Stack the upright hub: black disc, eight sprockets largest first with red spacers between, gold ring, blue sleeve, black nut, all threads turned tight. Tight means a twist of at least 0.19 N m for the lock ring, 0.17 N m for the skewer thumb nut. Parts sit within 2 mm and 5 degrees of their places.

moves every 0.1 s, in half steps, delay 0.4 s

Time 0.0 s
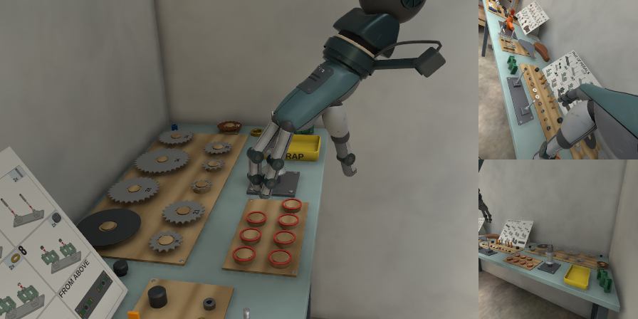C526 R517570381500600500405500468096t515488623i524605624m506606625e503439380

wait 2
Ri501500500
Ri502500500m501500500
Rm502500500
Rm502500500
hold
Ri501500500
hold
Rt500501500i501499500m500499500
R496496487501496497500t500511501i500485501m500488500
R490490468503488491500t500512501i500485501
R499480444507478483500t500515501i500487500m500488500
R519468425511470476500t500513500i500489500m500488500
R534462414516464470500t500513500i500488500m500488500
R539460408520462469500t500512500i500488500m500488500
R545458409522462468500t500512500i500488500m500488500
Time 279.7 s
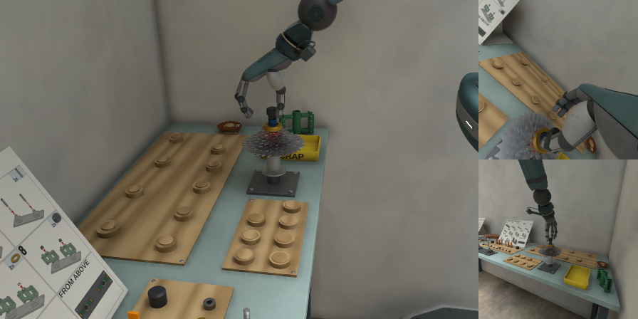C526 R506589493499600500403499523050t516508625i524573625m506573625e592470476

R523500520500506500500t489507500
R530502509t491500500
R534502496t491494501
R531504484500498500500t493490501
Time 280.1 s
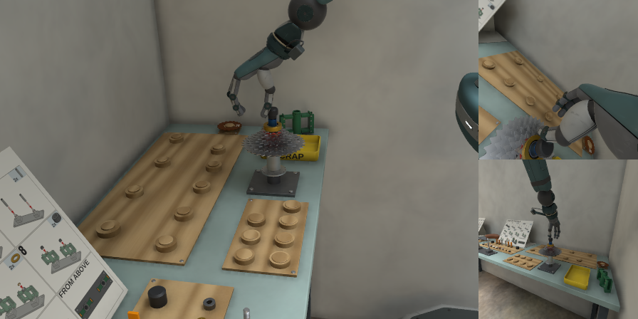C526 R503589497499600500404499526035t526523624i524573625m506573625e589471478

R523504474500496500500t497485503
R509502470500494500500t502483503
R494502473500494500500t506487502
R479502479500494500500t509494501
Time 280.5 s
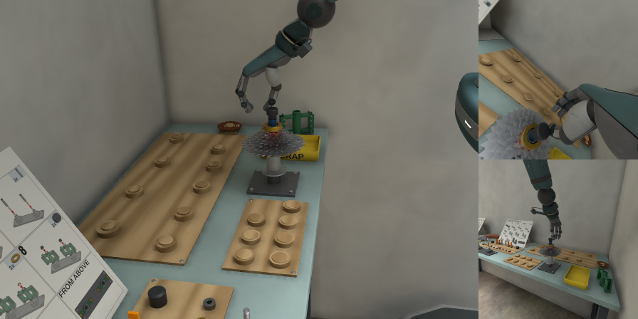C526 R508589498499600500404499528025t510533622i524573625m506573625e593470478

R470502492t510499501
R468500504t509505500
R469500516498504501500t507510500
R478500524t502514500
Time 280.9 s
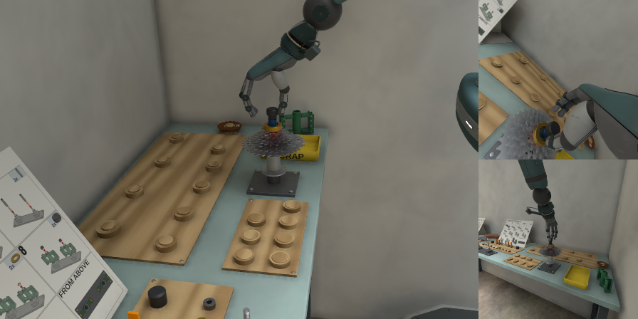C526 R508589493499600501403499523047t509511624i524573625m506573625e593470476

R492500530501506502500t497516499
R507500529501506502500t491514499
R524502522500504500500t488507499
R531504507500502500500t491500500
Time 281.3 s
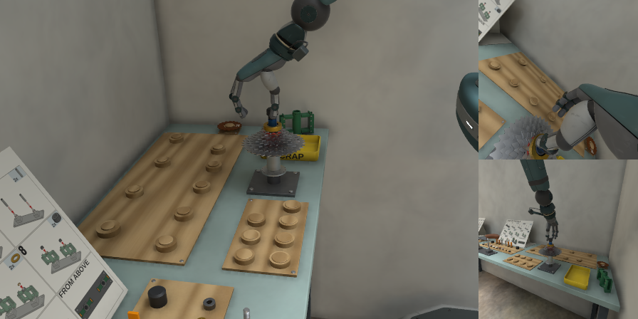C526 R503589494500600500403500525050t524509625i524573625m506573625e590471477

R536504493t491494501
R532504482500498500500t494490502
R523504474500496500500t497485503
R508502470500494500500t502484503
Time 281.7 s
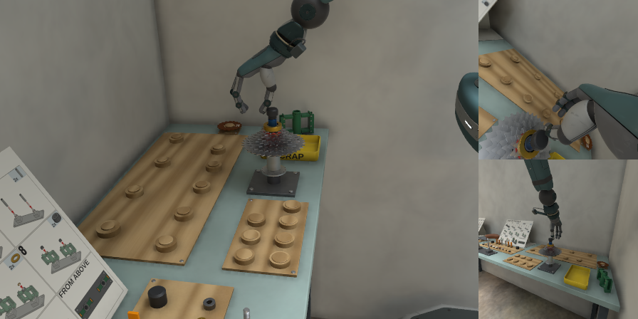C526 R505589500499600500404499528027t519531622i524573625m506573625e590471478

R493502471500494500500t506487502
R481502479500494500500t509493501
R470500491t511499501
R468500506t510504501
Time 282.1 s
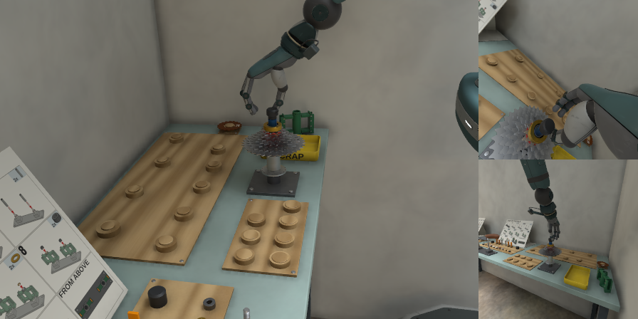C526 R510589496498600500404498527034t505524623i524573625m506573625e593469477

R469500516500502500500t508509500
R478500524500504500500t502514500
R492500530500506500500t498516499
R507500529501506502500t495514499
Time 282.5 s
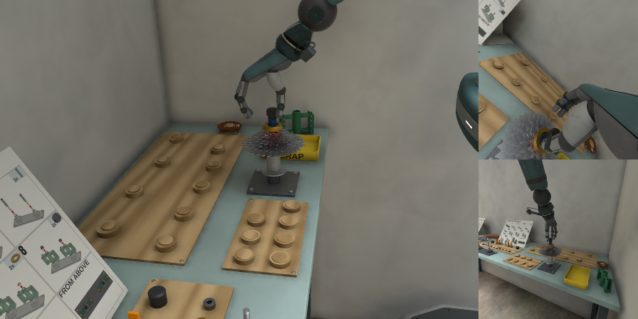C526 R505589493499600500403499523052t517507625i524573625m506573625e591471476

R524502522501506502500t492507499
R531504507t491500500
R536504493t489494501
R534504481499498498500t488488502
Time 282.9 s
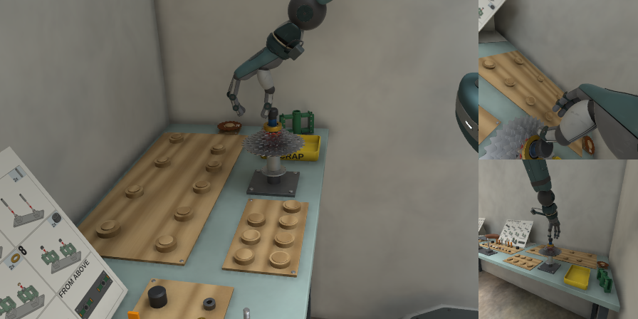C526 R502589497499600500404499526036t527523624i524573625m506573625e589471478

R533506471499496498500t492482503
R525506471499496498500t498478504
Rt501478504
R503500495t506486502
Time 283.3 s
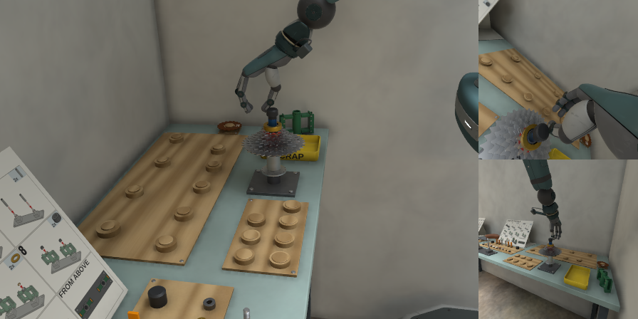C526 R508589499498600500404498528021t511537620i524573625m506573625e593470478

R501500502500500500500t506499501
Rt507505500
R501500497504494501500t504508499m500498499
R501500497511484501500t503514498i499496500m500495499
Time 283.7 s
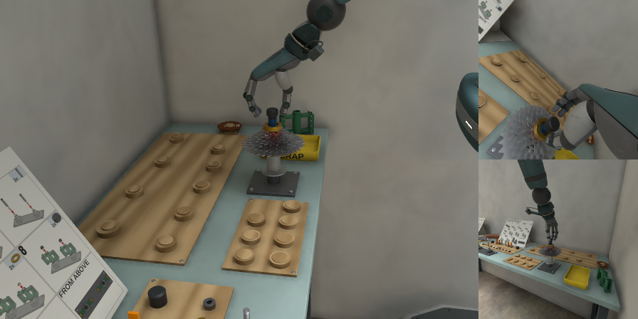C526 R511589495499600500403499526042t508516624i524573625m506573625e594469476

R503502495518474498500t501504499i500499500m500499499
R504502492525466499500t501510498i499495499m500496499
R504502492529460499500t501515496i499493498m500494498
R504504492531458499500t501512498i499495499m500494499
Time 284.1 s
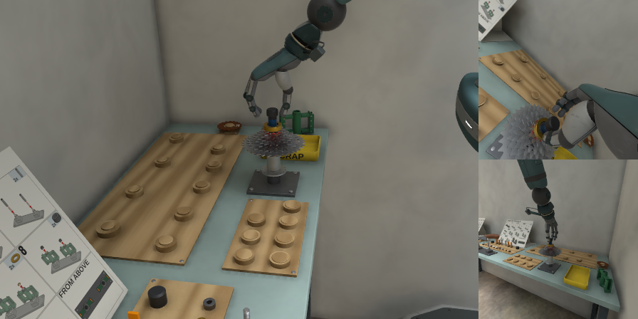C526 R511590495499600502403498523039t514519624i524573625m506572625e595469476

R504502492527464500500t499496501i501503501m500503501
R501502496521474500500t499492502
R499502498513484500500t499491502
R501502497506492498500t499496501m500502501
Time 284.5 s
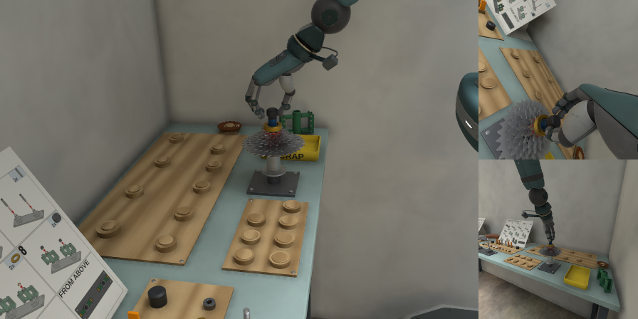C526 R513590494497598521400498497024t516528623i523567624m506567623e595469475

hold
Rt500501500
hold
Rt500514500i500489500m500488500
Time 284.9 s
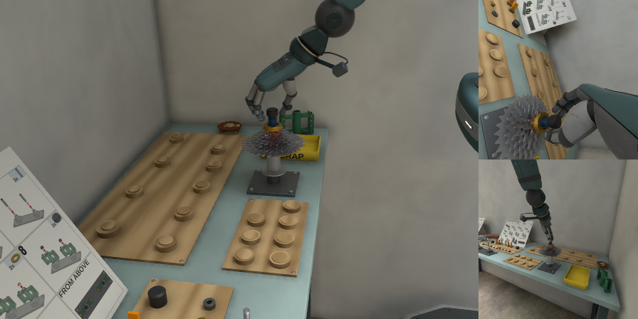C526 R513590494493594533402499480034t515521625i524571625m506571625e595469475

hold
Ri500489500m500489500
Rt501507497i499500499m500499498
Rt502516494i498497498m500496496
Rt503522491i498494497m500493495
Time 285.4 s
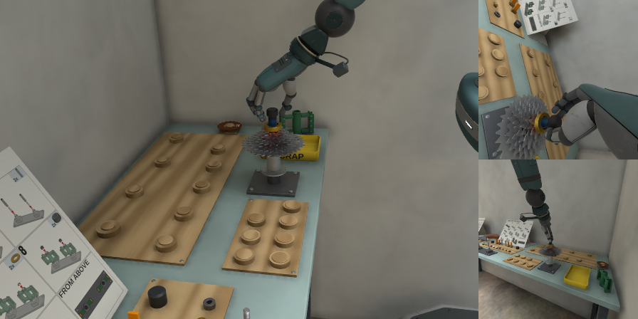C526 R513590493493594533402500479024t515527625i524566625m506566626e595468475

R497498503492512500500t503524491i499491497m500490496
R495496506477530499500t503526490i499489496m499489495
R494496506464546499500t503527489i498487495m499487494
R494496508462552499500i498488496
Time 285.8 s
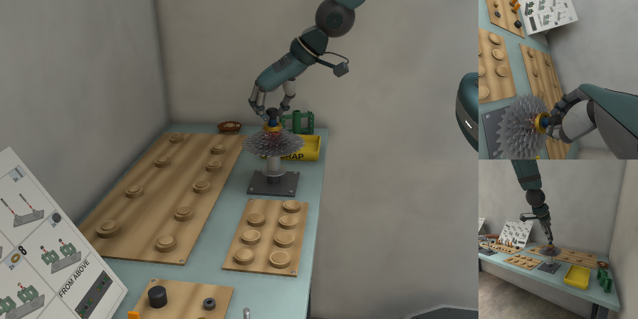C526 R513590494493594533402500479017t515530624i523563625m506563625e595469475

R497496509463552503500t505528489m500487495
R499496511464552507500
R499498511466554511500
R501498510467552514500
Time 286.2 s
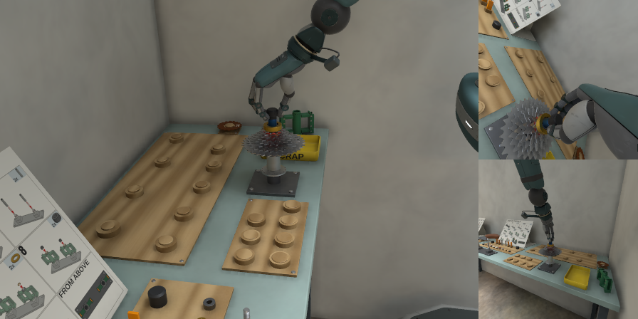C526 R513591494500599516400500503016t513531624i524561624m506562624e595469475

R505500511466552519500t508529488
R505500511467552521500
R505500509474540518500t510529489
R504500507486520510500
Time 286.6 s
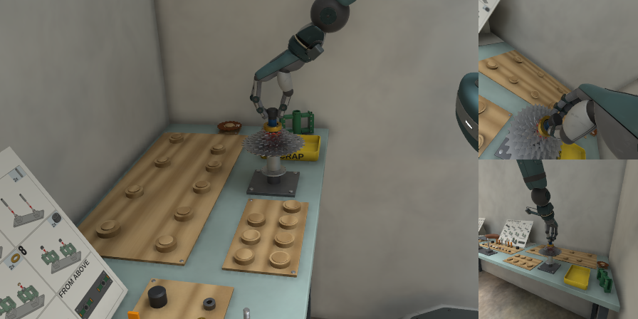C526 R513590494494599488410500543015t511531624i524561624m507563624e595469477

hold
R499500503t511527489i497487495m499489496
hold
Rt506514496i498493498m499494498
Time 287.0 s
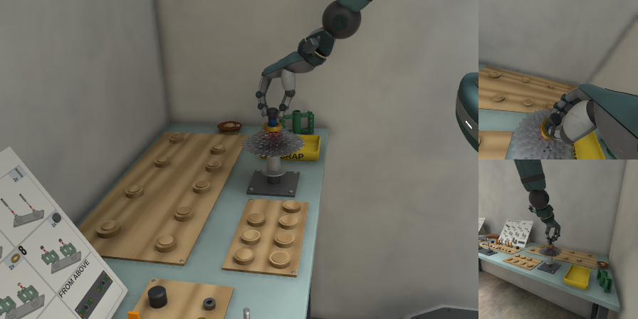C526 R514590495478594475425500566015t511532624i525562625m507562624e596469477

Rt499500500i500500501m501500500
Rt499498500i500502500m500502500
Rt500496500i500504500m501504500
Rt502492500i500509499m500509500
Rt504491500i499507500
Rt504494500
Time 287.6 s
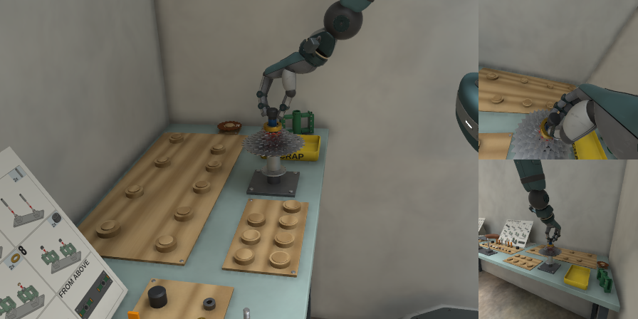C526 R513590495477594475425500566018t511530624i525563626m507562625e595469477

Rt502499500
R497498497508488493500t501501500m499500501
R492496494524462482500
R491496490537444478500
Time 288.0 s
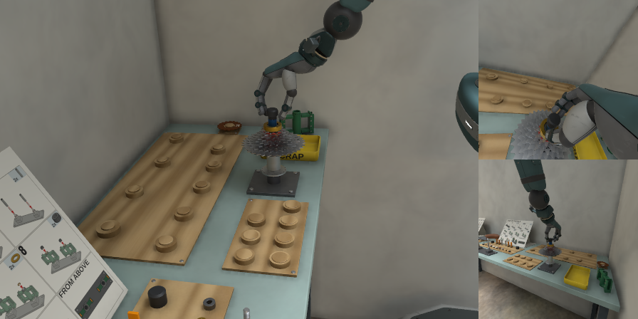C526 R513590495477594475425500566034t513522624i524571625m507570625e595469477

R493498492542438479500
R498500492543436484500
R499500490543436491500
R501500489545436497500
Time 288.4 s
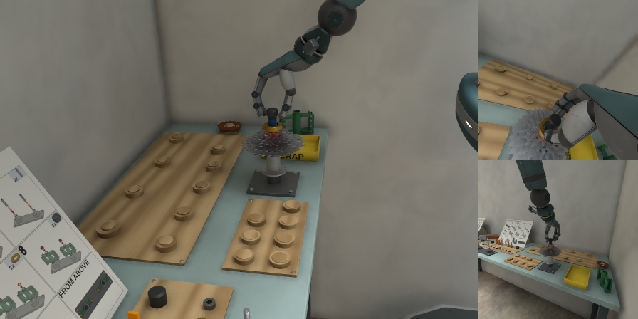C526 R513590494492599486412499547034t515522624i524571625m506571626e595469477

R503502491548438500500
R502502493539452503500
R501502496520476502500
hold
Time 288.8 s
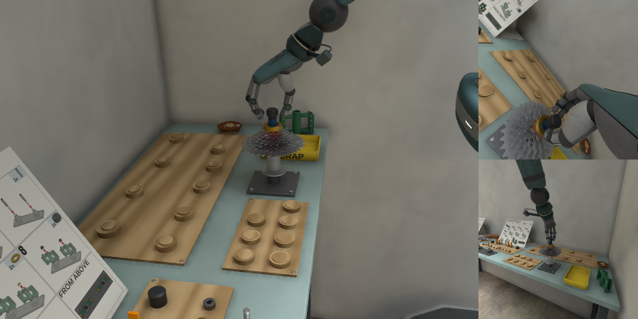C526 R513590494500599513400499507034t515522624i524571625m506571626e595469476

hold
hold
Rt500511500i500488500m500488500
hold
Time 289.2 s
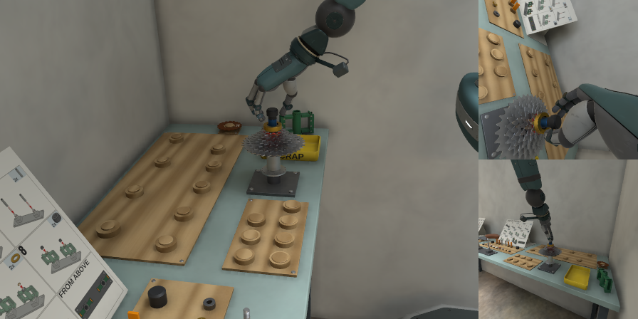C526 R513590494492594534402499479034t515522624i524571625m506571626e595469475

Rt500511500i500489500m500492500
Rt501500500i500499500m500499499
Rt501511497i499496498m500495497
Rt502521492i498491496m500489495
R499498503491510499500t503527489i497487495m499487494
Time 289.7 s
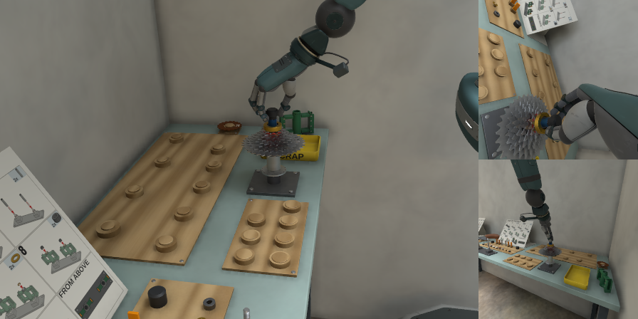C526 R513590494492594533402499479019t515528625i524562626m506562626e595469475

R497496505476530497500t503528489m499486494
R496496508463546497500t503528489i497486495m499485493
R497496509462552499500
R499496511463552503500t506528489
R502496512464552507500t509528489i498488496m499486494
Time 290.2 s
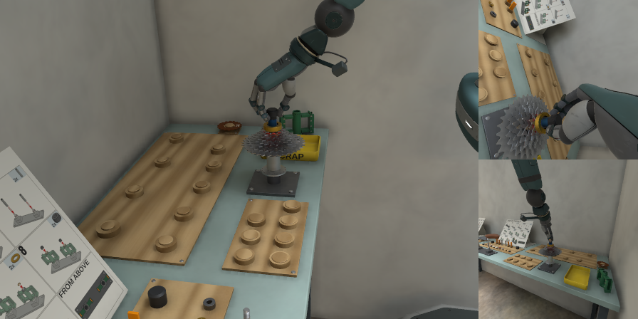C526 R513591494495596529401500485016t514531624i524561625m506561625e595469475

R504498511466554511500t510527490i498489496
R504498511465554515500t511525491m500487495
R505500509465552517500
R507500508467550521500t513523492i498489496m500489496
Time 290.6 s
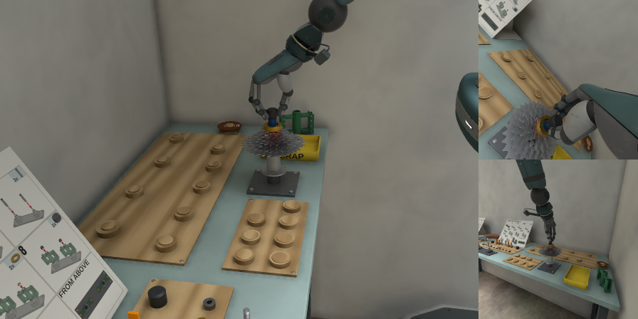C526 R513590494501600503402500521015t509530624i524560625m506561625e595469476

R507502508474538518500t515522493
R504500505488520510500t516521493i498490496m499489495
R501500504t516520493
Rt513520493m500490495
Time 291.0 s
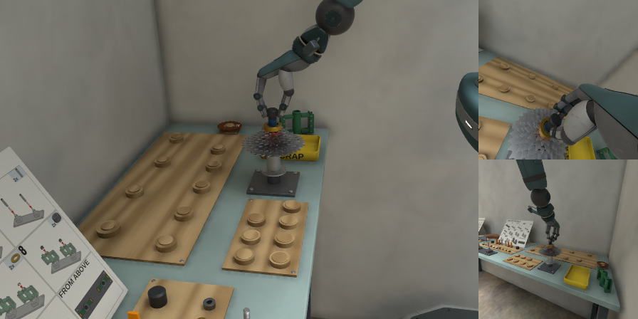C526 R513590494486597480417500556014t507531623i524560625m506561625e595469477

hold
Rt506510497i498494498m500495498
Rt499500500i500499500m499500500
Rt499498500i500502500m500502500
Rt500497500i500505500m500504500
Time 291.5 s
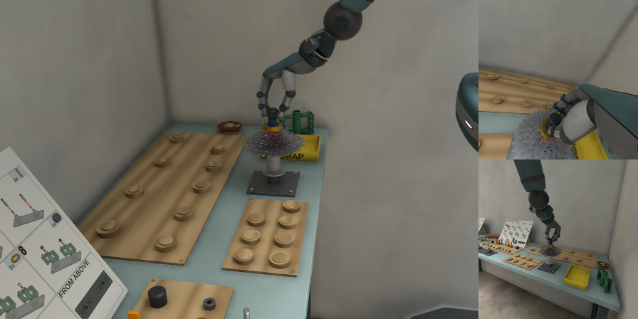C526 R513591494477594474425500566015t512531624i525561625m506560625e595469477

Rt502492500i501511500m500510500
Rt504492500i499510500m501510500
Rt504495501i499506500m501506500
Rt503499501i498501500
R499498498508486493500
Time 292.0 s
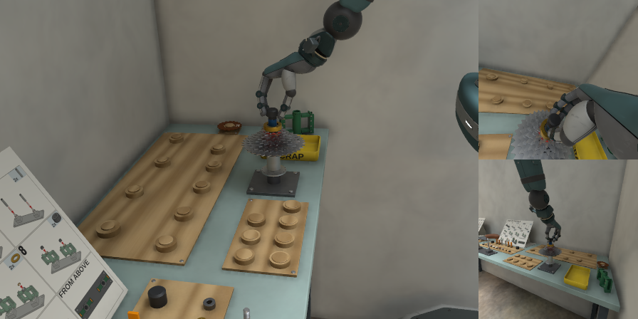C526 R513590495477594475425500566024t511526624i526566625m505565625e595469477

R494498494526462482500
R491496490537444478500
R493498490542438479500
R497498490543436484500
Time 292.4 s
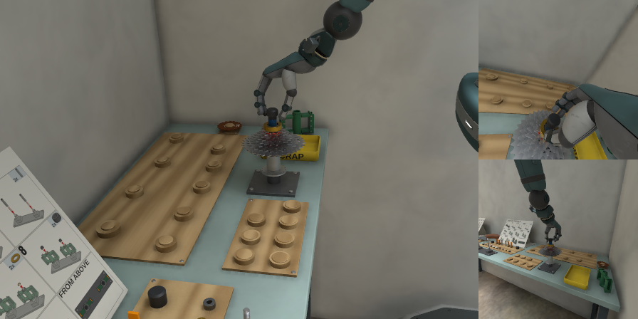C526 R513590495478594475425500566035t514521625i524572625m506571625e595469477

R499500490543436489500
R501502489544438495500
R501502491548438500500
R502502493539452503500
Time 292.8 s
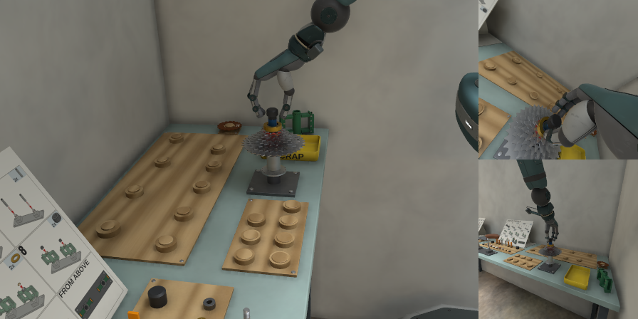C526 R513590494498600497405499531035t515522625i524571625m506571625e595469476

R501500496520476502500
hold
hold
Rt501508500i500494500m500494500
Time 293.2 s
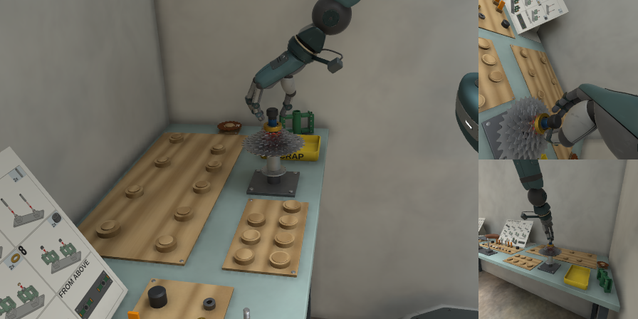C526 R513590494495596529401500485035t515522625i524571625m506571625e595469475

Rt501514500i500488500m500488500
Rt500510500i500490500m500491500
Rt500508498i499497499m500498499
Rt501516494i499497498m500497497
Rt502524490i498493496m499493495
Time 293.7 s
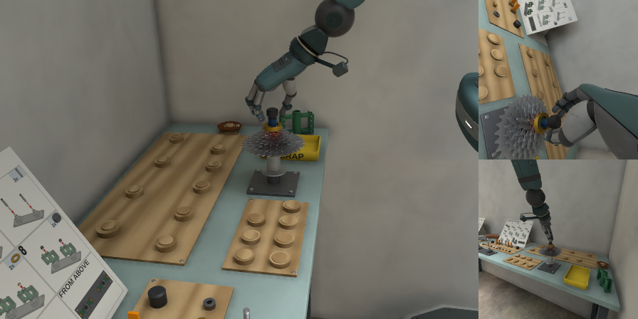C526 R513590494493594533402500479032t515523625i524570626m506570625e595468475

R498500501498504501500t503526490i499491496m499491495
R497498503483520499500t503525490i498490496m499490496
R494496506470538497500t503525490
R494496508462548499500
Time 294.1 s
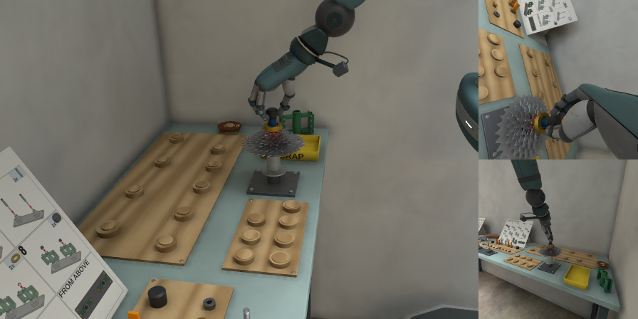C526 R513590494493594533402500479019t515529625i524563625m506563625e595468475

R495496510463552503500i499490497
R497496511464554505500
R497496511463554509500
R500498513464554513500t510525490m500490496
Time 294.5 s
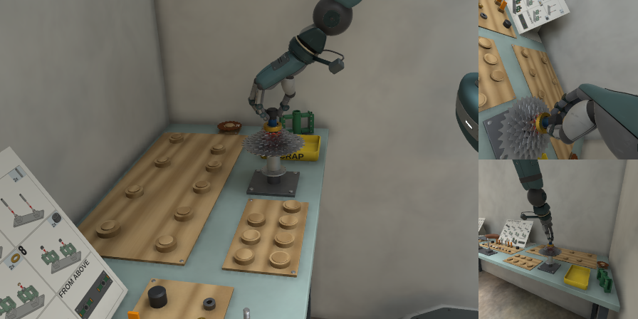C526 R513591494498597523400500493016t514532624i523563624m505563624e595469475

R502498512467552516500
R504500511466552519500
R505500509469548520500t514524491i497490496
R502500508479530515500
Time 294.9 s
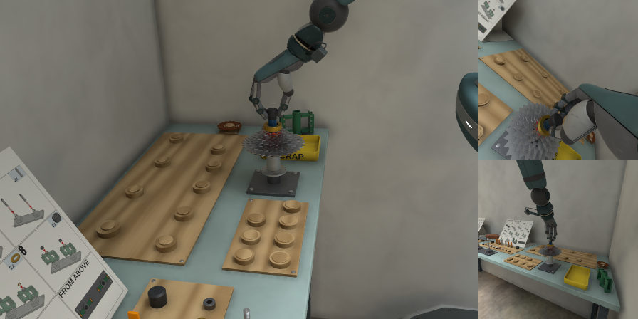C526 R513590494499600497405500531015t509532623i524561624m505563624e595469476

Rt516522491i497488495m500491496
R497498503499504503500
Rt516522491i497486495m500494497
Rt512516495i498489497m500496498
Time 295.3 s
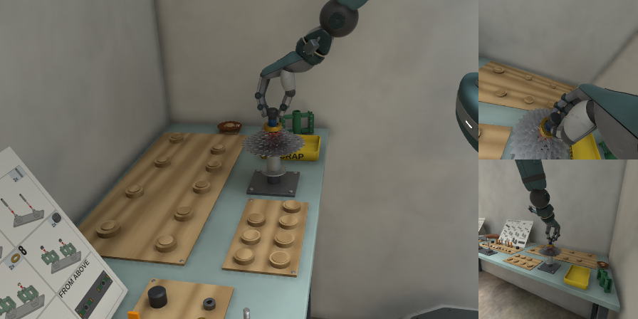C526 R514590494481595476422500562013t507534622i525563625m506562624e595469477

Rt504505499i499496499m500498499
Rt500499500i500501500m500501500
Rt500497500i500503500m500503500
Rt501496500i500505500m500505500
Rt505491501i500508500m500510501
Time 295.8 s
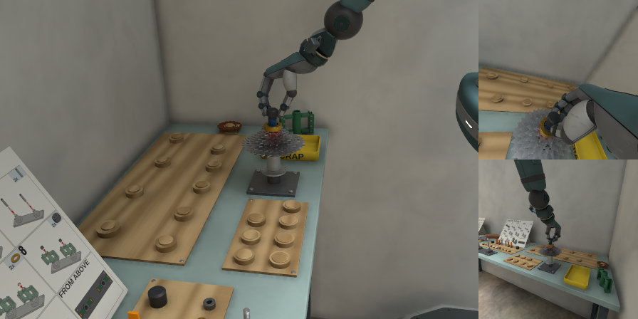C526 R514591495478594474425500566012t509535622i524564625m506560623e596469477

Rt508489502i500504501m500508502
Rt509490502
Rt504497501
hold
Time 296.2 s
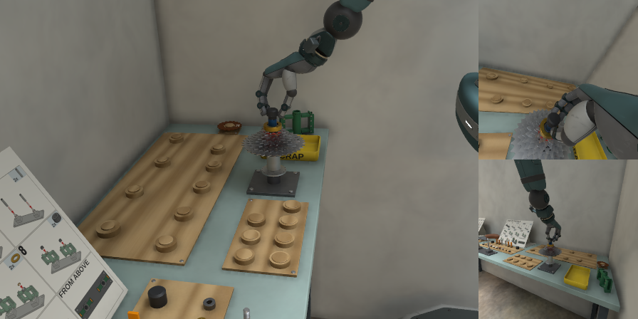C526 R513590495477594474425500566019t507531622i524567625m506563623e595469477

Rm501501500
hold
Ri500501499
R499500498502496499500
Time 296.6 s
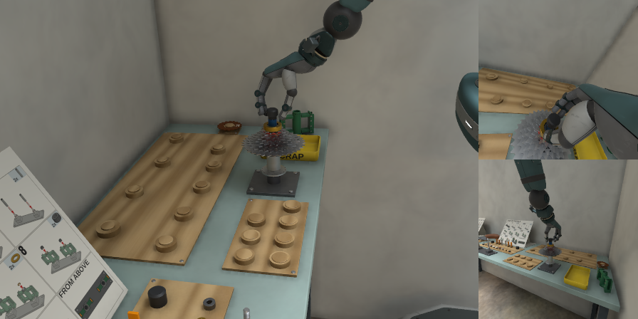C526 R513590495477594474425500566034t515521624i524571626m506571625e595469477

R497498497512482492500i500501500
R494498495524464482500
R494498494530454480500
R493498492532452482500
R496498493531452486500
R498498492532452490500
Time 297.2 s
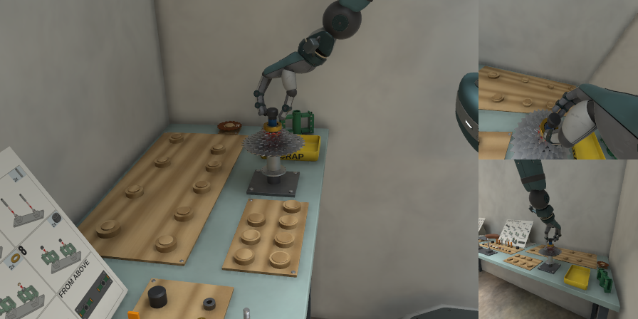C526 R513590495481595477422499562035t515522624i524571625m507571625e595469477

R499500490534450494500
R499500490532454496500
R500500494520472498500
hold
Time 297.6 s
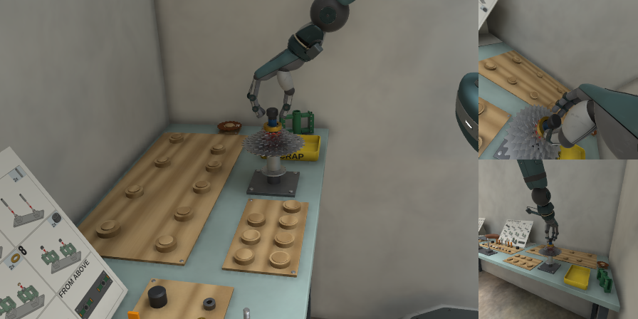C526 R513590494498600496405500532035t515522624i524572626m507571625e595469476

hold
Rt500505500i500494500m500496500
hold
R500500500500500500500i500494499m500496500
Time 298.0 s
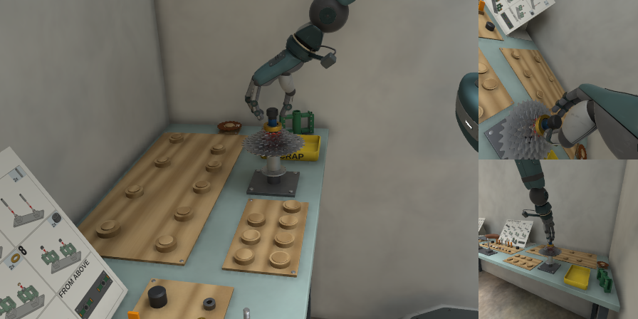C526 R513590494500599517400500502035t515522624i524572626m507571625e595469475

Rt500504500i500494499m500496500
Rt500504500i500495500m500496500
Rt500501500m500496500
Rt500499500i500496500m500496500
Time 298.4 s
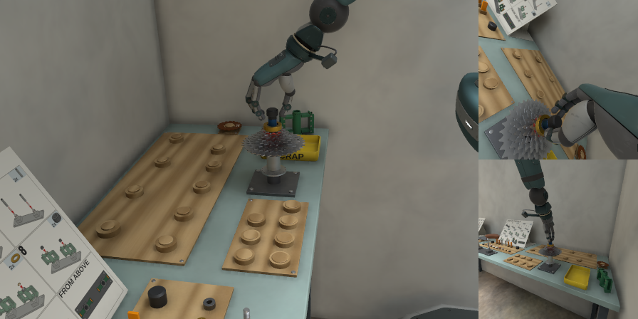C526 R513590494500599517400500501028t515525624i524568626m507569625e595469475

Rm500495500
Rt500505499m499499499
Rt501518495i498493498m499495497
Rt503528491i497489496m499490495
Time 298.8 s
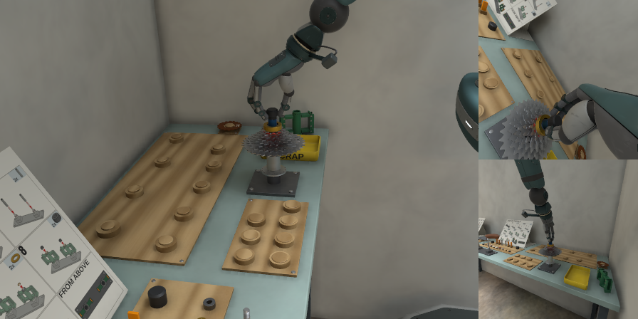C526 R513590494500599517400500501021t515528625i524562625m507564625e595469475

Rt503530489i497486495m499488495
R498500501498502501500i498485494m499487494
R499500503490514501500i498485494
R497500505479528500500
